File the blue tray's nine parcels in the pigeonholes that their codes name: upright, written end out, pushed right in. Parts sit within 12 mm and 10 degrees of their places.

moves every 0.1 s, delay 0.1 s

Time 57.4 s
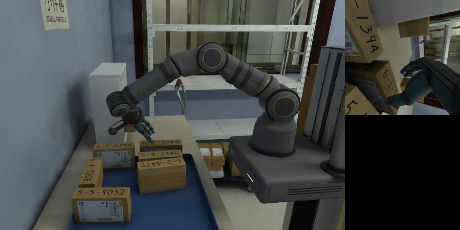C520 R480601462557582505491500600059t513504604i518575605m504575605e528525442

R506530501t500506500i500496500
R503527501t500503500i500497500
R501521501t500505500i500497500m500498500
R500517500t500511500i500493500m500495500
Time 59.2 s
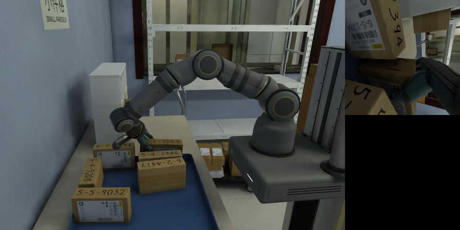C520 R482612462557582505491500600041t513512605i518566605m504567605e525530442

R500450501501498500500
R500455501500496499500
R502467504500493499500
R505479510500490498500
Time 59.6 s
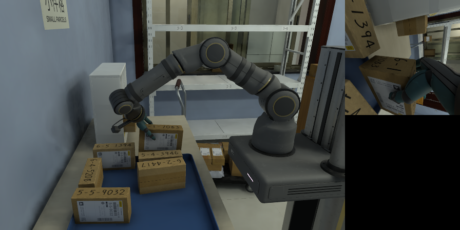C520 R482596463557582507487500599041t513512605i518566605m504567605e531521442

R507487516500486498500
R509491520499482497500
R510493521499479497500
R511494522499477497500
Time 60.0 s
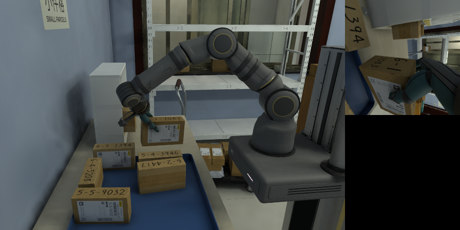C520 R484592468557581516472501596041t513512605i518566605m504567605e535516443

R511495522499476497500
R510496521499476497500
R510496520499476497500
R510496519499476498500
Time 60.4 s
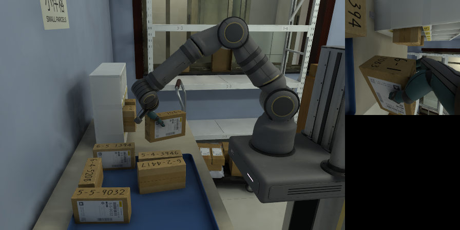C520 R487591476553579530447503584041t513512605i518566605m504567605e542508445

R510496519499476498500
R510496518498476498500
R510496518498476498500
R509495517498476498500t500525494m500491498
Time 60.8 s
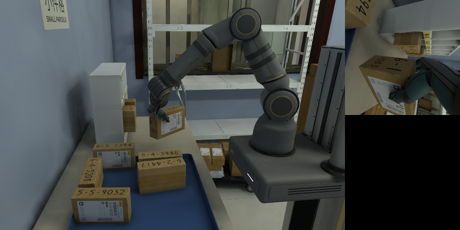C520 R490590483544579543425506566041t513512605i518566605m504567605e551502446

R510495517499476498500
R509495517499476498500
R510496517499476499500
R509495516498476499500
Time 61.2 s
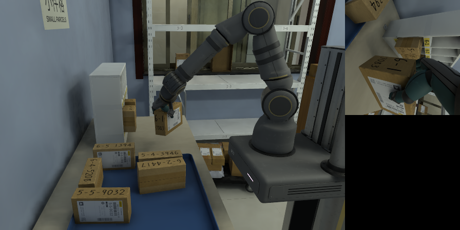C520 R493589489532579552410509543041t513512605i518566605m504567605e561498446

R510495516498476499500
R510494515498476499500
R510494516499476500500
R510494515499476500500
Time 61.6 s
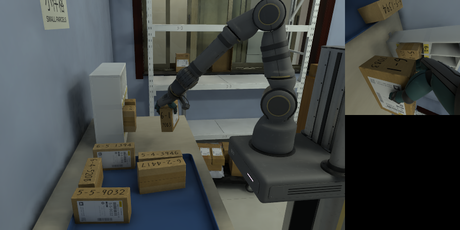C520 R496587494517580558402510516041t513512605i518566605m504567605e569495446

R509493514499476500500
R510493514498476500500
R510492514498476500500
R510491513499476501500
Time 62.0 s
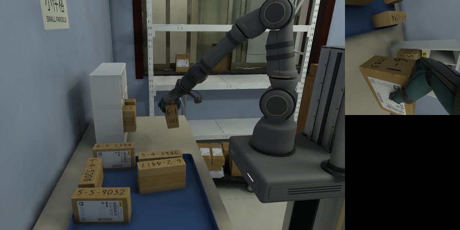C520 R499585499501581559401510487041t513512605i518566605m504567605e575494445

R510490512499476501500
R510490511499476501500
R510489510499476501500
R510488508499476501500
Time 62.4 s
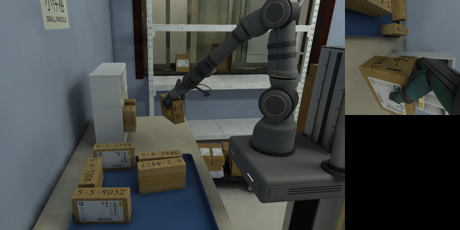C520 R502582503481582554410508457041t513512605i518566605m504567605e578494446

R510487507499476502500
R510487506499476502500
R511488506499476502500
R511488506499476502500
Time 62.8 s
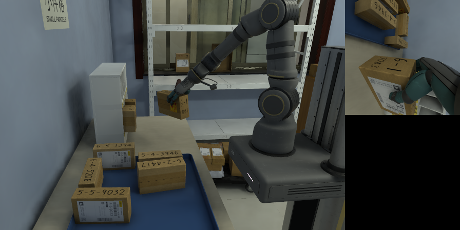C520 R505578505465582546426506434041t513513605i518566605m504567605e577494449

R512489506499476503500
R512489506499476503500
R512490506500476503500
R512490506500476503500
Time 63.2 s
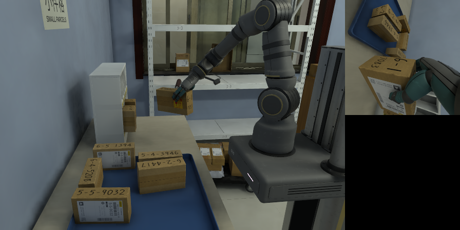C520 R509574507452581533447503415041t513512605i518566605m504567605e573496454

R512491505500476503500e493507520
R512491505500477503500
R512492505500477504500
R512492505500476504500
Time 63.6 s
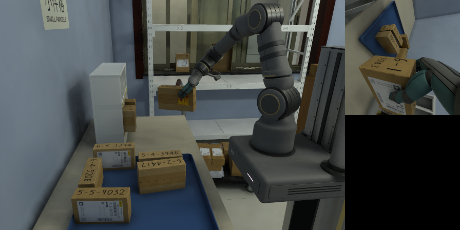C520 R512572508443579520469502405041t513512605i518566605m504567605e572497459

R514491506500476504500
R516490506501476503500
R523487507501479503500
R534482509501483502500
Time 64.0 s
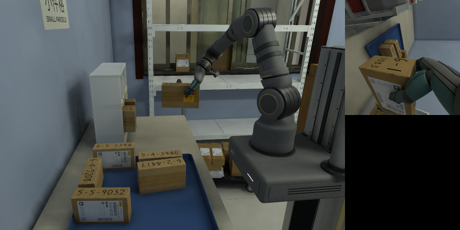C520 R517569510436577504496501400041t513512605i518566605m504567605e569500465

R539479510500489502500
R537480509500494501500
R526485506
R514491503
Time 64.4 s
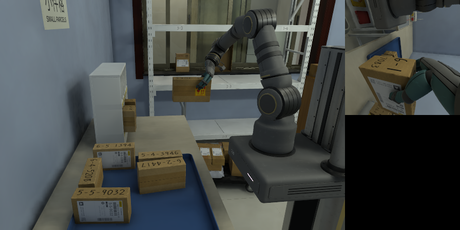C520 R530562513435576496509502400041t513512605i518566605m504567605e571501468

hold
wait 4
R499499499
R499499498
hold
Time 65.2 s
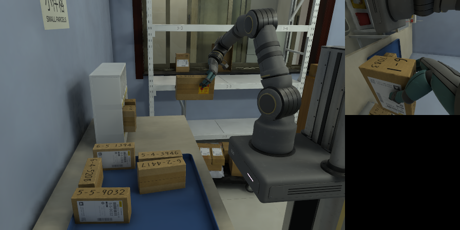C520 R531561513435576495509502400041t513512605i518566605m504567605e571501468

hold
hold
hold
B504500500
B515500500
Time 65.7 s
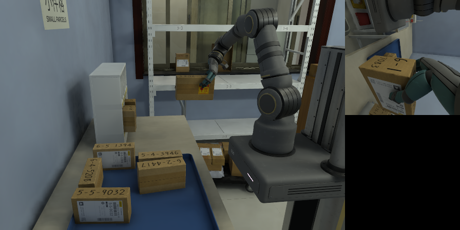C520 R531561513435576495509502400041t513512605i518566605m504567605e571501467

B531501500
B546501500
B555501500
B558501500
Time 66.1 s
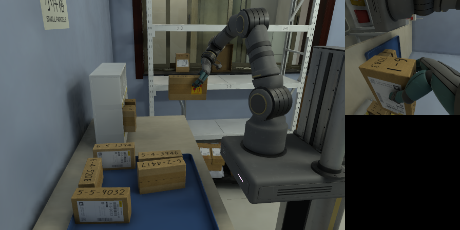C520 R520561511435576495509502400041t513512605i518566605m504567605e560501466

B555501500
R501499500 B547500500
B534500500
B518500499
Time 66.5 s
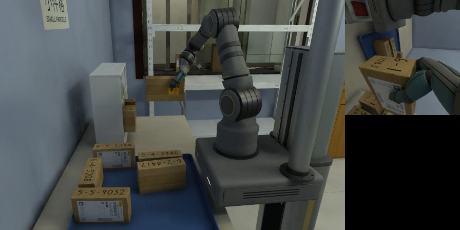C520 R497561508435576495509502400041t513512605i518566605m504567605e538501463

hold
hold
R502498500500500501500
hold
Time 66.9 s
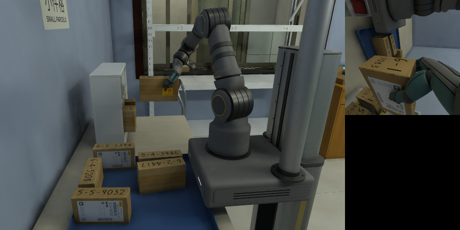C520 R493561508435576496509502400041t513512605i518566605m504567605e533501463

hold
hold
R493500500499500501500
R484500499499500502500
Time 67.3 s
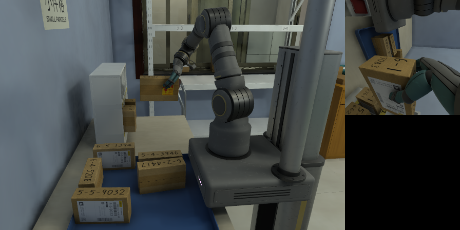C520 R493561508434575496509502400041t513512605i518566605m504567605e533501463

R471500498
R462500496
R456499495
R453499494
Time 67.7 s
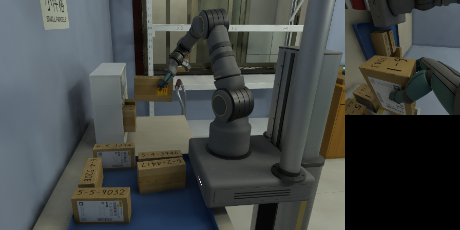C520 R486562508433574495509501400041t513512605i518566605m504567605e531502464

R453499495
R453499495
R453499495
R454499495
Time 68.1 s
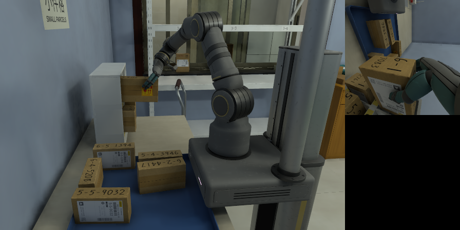C520 R468562506434575495509501400041t513512605i518566605m504567605e525505466

R458499495
R463499495
R472499497
R481499498
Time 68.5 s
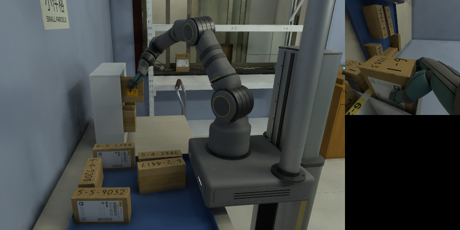C520 R454562504434575495509501400041t513512605i518566605m504567605e519508467

R490500499
hold
hold
hold
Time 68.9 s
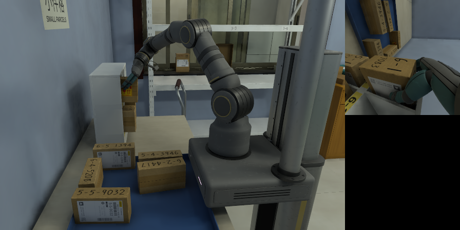C520 R451562504433574495509501400041t513512605i518566605m504567605e518509468

Rt500513498i499491499m500495499
R499498500t501500500i500500501m500499500
R499496500t500499500i500501500m500501500
R499494499t500499500i500502500m500502500
